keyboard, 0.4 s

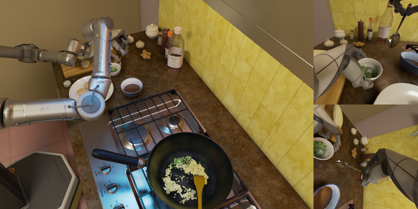R -141 708 966, 58 81 -8, 18 -3 98, 0, tips 18 40 122, 20 56 124, 7 48 71, -11 46 63. L -246 873 1026, 51 76 -40, -72 12 -68, 76, tips 11 -5 134, 26 -100 136, 7 -94 136, -11 -47 60. Camera 1814, 1 76 65, 100 -1 0

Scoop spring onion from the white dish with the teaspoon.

R> a20 f12 w33 i2 q3 L> x15 thumb 1 0 0
